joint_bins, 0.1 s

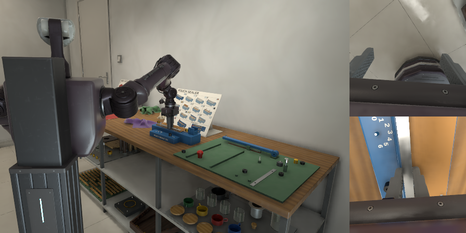R joints -53 143 25 71 -59 38 76, 572 -428 840, 1 -2 -100, 67 -74 2, 15. L joints 23 -5 7 78 -37 -103 32, 554 185 648, 0 0 -100, 0 -100 0, 110. Torso joints 578. Base. Camera -820 -362 1237, 97 -6 -23, -6 -100 2

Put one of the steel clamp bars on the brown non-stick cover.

128 128 128 128 128 128 128 59 128 128 128 128 128 128 128 255 128 128 128 128
